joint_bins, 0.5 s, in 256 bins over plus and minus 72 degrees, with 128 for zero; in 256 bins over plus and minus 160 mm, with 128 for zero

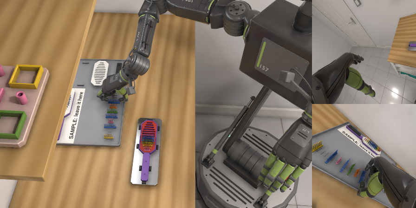R joints 73 77 -88 111 43 -76 92, 458 -444 15, 0 0 -100, 67 -74 0, 23, tips 16 20 107, 16 73 108, 6 43 70, -10 40 63, -22 39 56. L joints 117 49 -76 105 85 -98 56, 463 200 351, 0 0 -100, -100 0 0, 96, tips 15 12 123, 21 -106 124, 4 -106 125, -13 -107 122, -28 -104 102. Torso joints 343. Base. Camera 938 278 1087, -43 -44 -79, -70 71 -1

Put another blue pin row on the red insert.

142 118 131 137 137 105 132 56 128 128 128 128 128 128 128 128 128 128 128 128 128 128 128 128 128 128 128 128 128 128 255 128 128 128 128 128 128 128 128 128 128 128 128 128 128 128 128 128 128 128
